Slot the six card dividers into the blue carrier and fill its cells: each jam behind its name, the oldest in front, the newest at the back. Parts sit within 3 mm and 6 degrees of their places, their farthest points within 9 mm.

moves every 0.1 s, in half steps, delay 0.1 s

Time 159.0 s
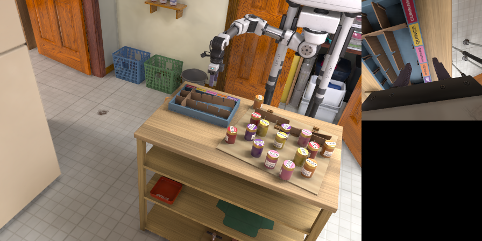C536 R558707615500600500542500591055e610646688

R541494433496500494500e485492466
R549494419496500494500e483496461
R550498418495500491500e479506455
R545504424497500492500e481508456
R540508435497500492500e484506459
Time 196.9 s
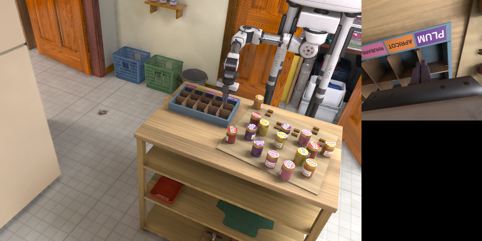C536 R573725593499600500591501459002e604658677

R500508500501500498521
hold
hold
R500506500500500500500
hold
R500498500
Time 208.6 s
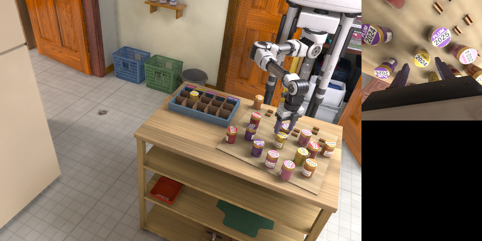C536 R630710518500600501594500535066e610653606

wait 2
R500524500
R500546500
R500552500
R500536500e498512504
R500518500
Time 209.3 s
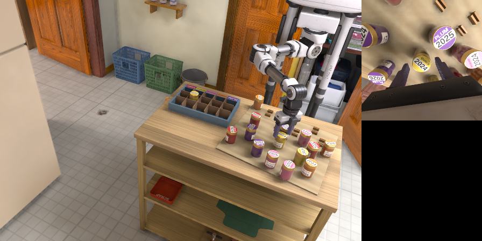C536 R630717518500600500594500535066e610657606

hold
R500502500
R500500500500500500460
R500500500500500500460
R500500500500500500460
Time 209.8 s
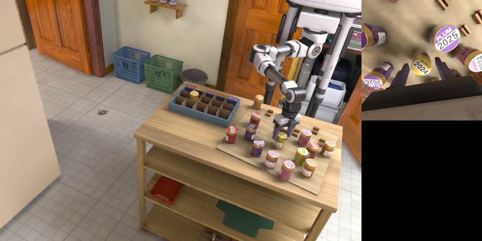C536 R630719518500600500594500535066e610657606

hold
R500500500500500500460
R500500500500500500490
R500498500500500500490
R499484502500500500490
R496464505
R480438519
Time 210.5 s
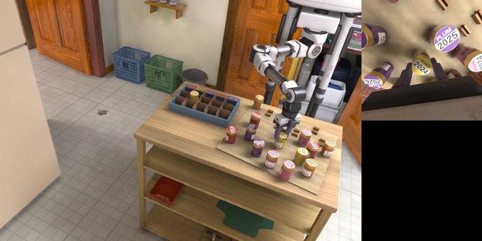C536 R630717518500600500594500535047e609656606

R462420537e483458545
R445414556e477456562
R438420566e477458571
R430436573e477470576
R426452578e479478581
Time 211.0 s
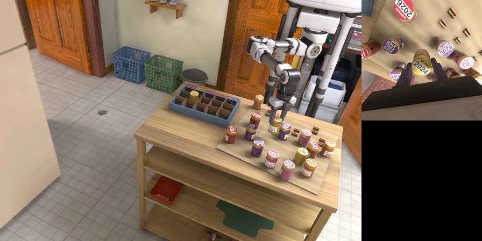C536 R619699530500600500594500535047e604647621

R419470581e481488586
R416486584e485494584
R416494584e488500585
R418496585e492504582
R418496585e495506580
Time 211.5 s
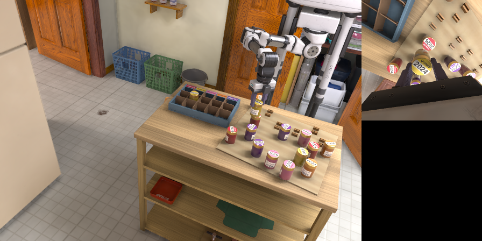C536 R598693550500600500594500535047e600646642

R415496586e499506577
R415496586e502502570
R415496586e505500564
R418494585e507502561
R418494585e507502554
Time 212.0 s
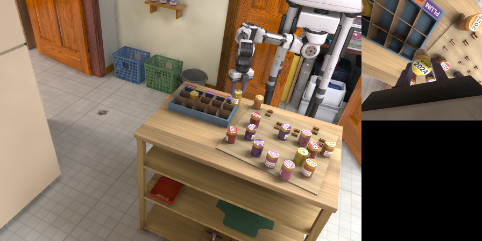C536 R577693572500600500594500535047e601647659

R415496586e509500551
R415496586e507502541
R415494586e509500537
R418496585e508500530
R418496585e508500526
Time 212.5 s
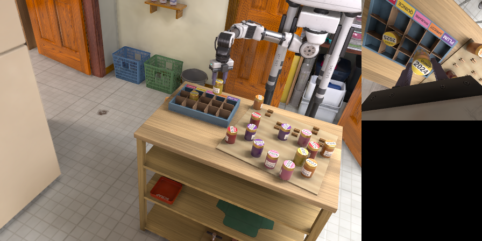C536 R556692593500600500594500535047e603647670

R419496581e504500515
R431504571e502504510
R445514556e500510504
R467522533e502508505
R483522516e499508502
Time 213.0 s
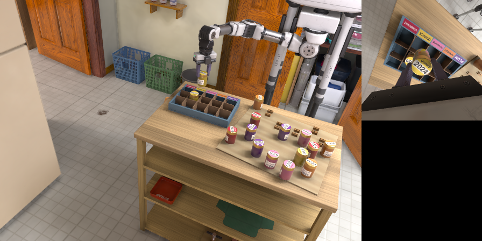C536 R539693611500600500594500535047e603649672

R496512505
hold
hold
R502522501
R502548501
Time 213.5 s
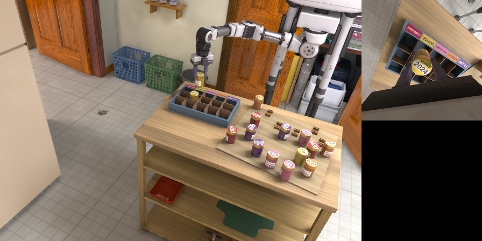C536 R537697612500600501594500535047e603650673

R502574501
R500580500e501536507
R500574500
R500558500
R501536498
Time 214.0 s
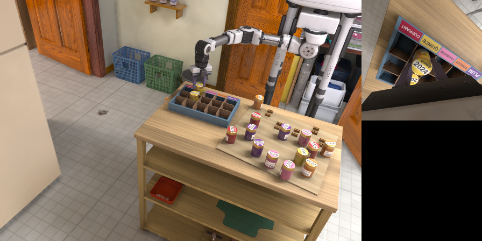C536 R537715612500600501594500535047e603659674

R501520498500500500519
hold
hold
hold
hold
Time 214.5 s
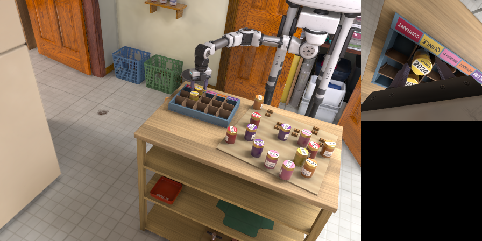C536 R538718612500600501594500535066e603661674

hold
R500484500
R503468499
R512450493
R526444482
R551458462e505474509
